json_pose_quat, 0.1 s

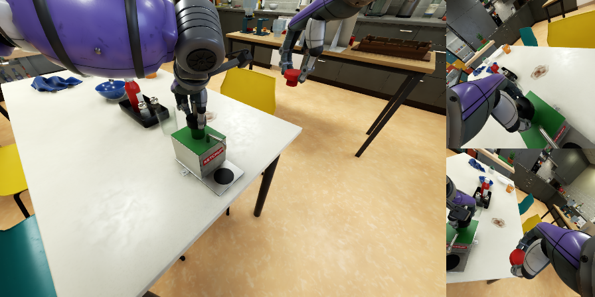R 588 -152 276, 0 0 -100, 94 34 0, 34, tips 16 22 124, 23 71 125, 7 71 125, -10 43 56. L 586 71 158, 0 0 -100, -88 -47 0, 44, tips 15 -17 124, 24 -76 125, 6 -76 125, -10 -41 60. Base. Head 0 43. Camera 213 0 401, 73 0 -68, 0 -100 0
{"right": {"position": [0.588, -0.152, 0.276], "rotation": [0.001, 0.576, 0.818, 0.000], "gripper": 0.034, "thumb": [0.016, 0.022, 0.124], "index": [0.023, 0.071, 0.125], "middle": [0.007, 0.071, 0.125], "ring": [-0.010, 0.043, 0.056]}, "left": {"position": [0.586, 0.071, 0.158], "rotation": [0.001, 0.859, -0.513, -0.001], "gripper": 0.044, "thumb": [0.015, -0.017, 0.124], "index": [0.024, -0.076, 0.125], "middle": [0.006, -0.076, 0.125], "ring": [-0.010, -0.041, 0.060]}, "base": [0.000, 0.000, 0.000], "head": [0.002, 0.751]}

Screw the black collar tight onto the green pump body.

{"right": {"gripper": 0.019, "thumb": [0.017, 0.040, 0.120], "index": [0.023, 0.062, 0.123], "middle": [0.007, 0.061, 0.122]}, "left": {"rotation": [0.000, 0.712, -0.702, -0.001], "gripper": 0.030, "thumb": [0.017, -0.039, 0.119], "index": [0.023, -0.064, 0.124], "middle": [0.006, -0.064, 0.122], "ring": [-0.010, -0.042, 0.057]}}
